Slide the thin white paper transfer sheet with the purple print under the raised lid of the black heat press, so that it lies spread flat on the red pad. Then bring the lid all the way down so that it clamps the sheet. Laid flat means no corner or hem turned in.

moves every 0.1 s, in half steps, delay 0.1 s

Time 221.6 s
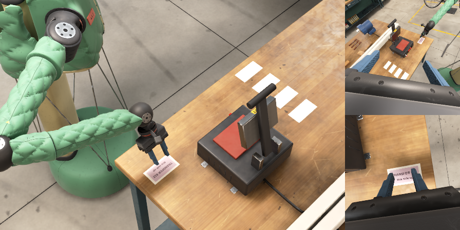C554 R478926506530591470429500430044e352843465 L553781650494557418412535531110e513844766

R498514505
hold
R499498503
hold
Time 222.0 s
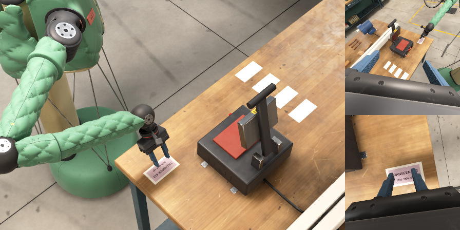C554 R479929507529591469427500431044e356845464 L552781650494557418412535531110e513844766

hold
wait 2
R495492504
hold
hold
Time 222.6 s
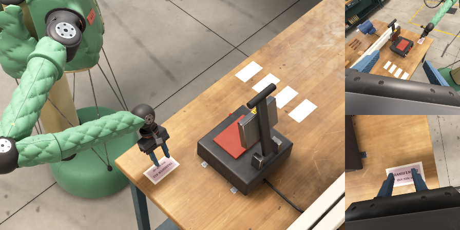C554 R479929507529591469427500431044e356845464 L553781650494557418412535531110e513844766

R498496501
hold
R498498501
R498510501
R498524501
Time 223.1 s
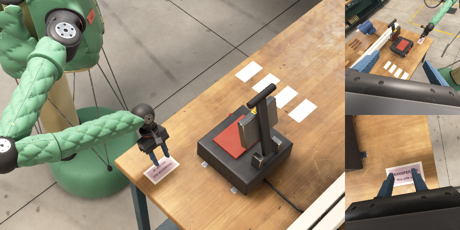C554 R478929507529591469427500431044e356845464 L552781650494557418412535531110e513844766

R498540501e525516493
R498548501e527520493
R498544501502502499500
R496536502
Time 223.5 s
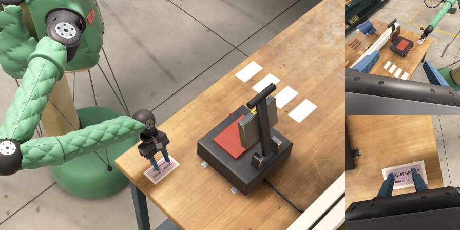C554 R479938506529591470427500431044e358846464 L553781650494557418412535531110e513844766

R496526502500500500500
R497516503
R499510503
R499506503
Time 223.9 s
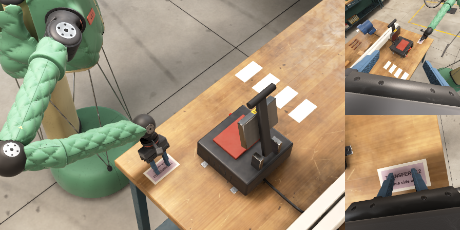C554 R478944506529591470427500432044e361847463 L552781650494557418412535531110e513844766

hold
R496500502
hold
hold
R498500501500500500495
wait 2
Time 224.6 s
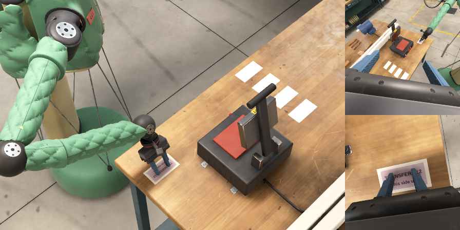C554 R478944506529591470427500431044e361847463 L552781650494557418412535531110e513844766

R497502503500500500495
hold
R497500503500500500495
hold
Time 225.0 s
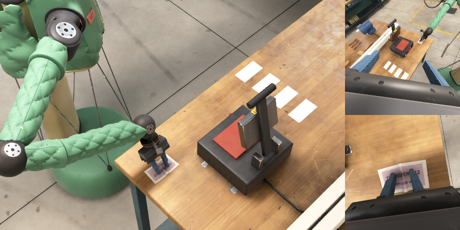C554 R478944506529591470427500431030e361848463 L552781650494557418412535531110e513844766

R498502501501500502495
hold
R498500501500500500495
hold
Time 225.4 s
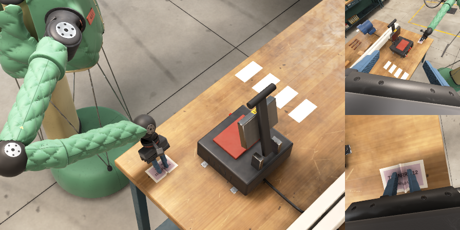C554 R478944506528591470427500431025e361848463 L552781650494557418412535531110e513844766

R498502501500500500495
hold
R496500502500500500495
hold
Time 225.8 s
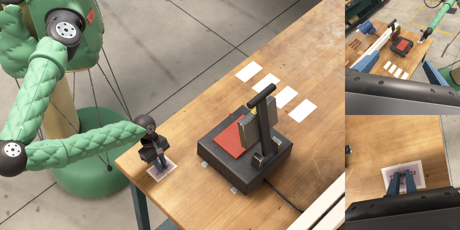C554 R478944506529591470427500431015e361848463 L552781650494557418412535531110e513844766

R498502501500500500497
hold
R496500502500500500497
hold
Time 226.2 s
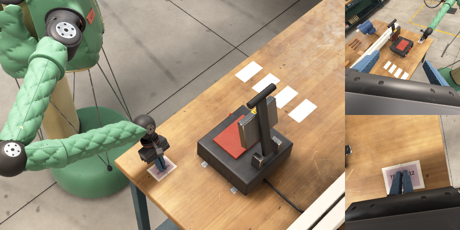C554 R478944506529591470427500431002e361847463 L552781650494557418412535531110e513844766

hold
hold
hold
R499484503500500500505
R503466501
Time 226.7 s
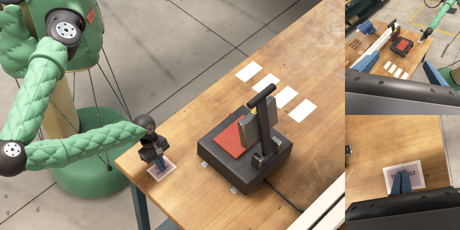C554 R478944506529591470427500431002e361847463 L552781650494557418412535531110e513844766

R518438501
R538414501
R555406502497500499500
R565408504
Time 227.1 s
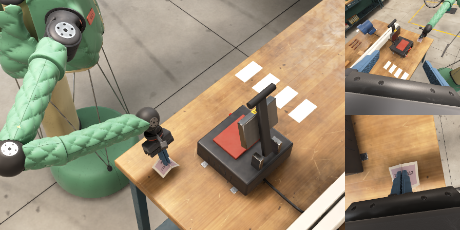C554 R484930506529591470427500431002e361847463 L552781650494557418412535531110e513844766

R570410505497500497500
R572412506
R575414513497500497500
R580426524497500497500
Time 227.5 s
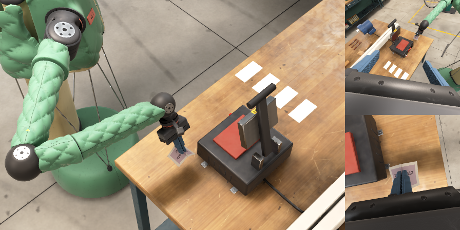C554 R500912507530590468427500431002e372851461 L553781650494557418412535531110e513844766

R585444541496500495500
R587466556494500496500
R594484562e642538511
R595498559497500497500
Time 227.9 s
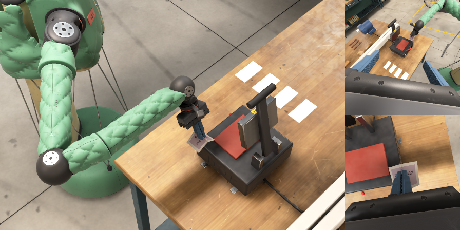C554 R518902517532588466427500431002e395858461 L552781650494557418412535531110e513844766

R597502552
R592506547497500497500
R579504538
R565502529
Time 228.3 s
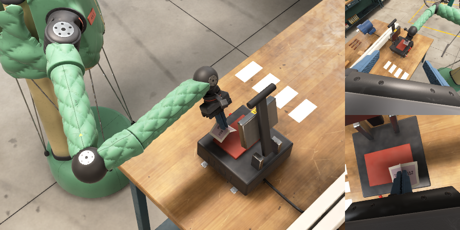C554 R539904527533587464427499431002e420865466 L553781650494557418412535531110e513844766

R545500518
R526500510
R509498507
hold
